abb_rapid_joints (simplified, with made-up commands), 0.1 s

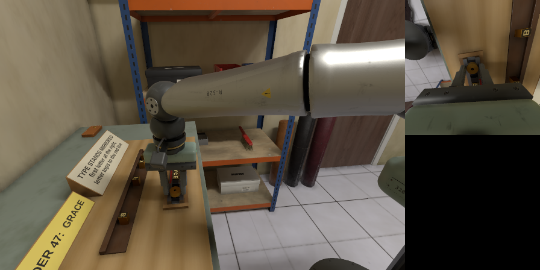R joints -23 74 -68 68 -114 -77 -125, 692 -85 54, 0 0 -100, 100 -7 0, 32. Torso joints 522. Camera 653 271 376, -8 -89 -44, -99 10 -2
MoveAbsJ [-22.7,73.9,-67.9,67.5,-113.8,-76.5,-125.1], v10, fine, tool0;
g_MoveTo 32.2;
Set_torso [522.4];

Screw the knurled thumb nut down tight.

MoveAbsJ [-22.6,73.8,-67.6,67.6,-114.1,-76.3,-127.9], v20, fine, tool0;
g_MoveTo 23.2;
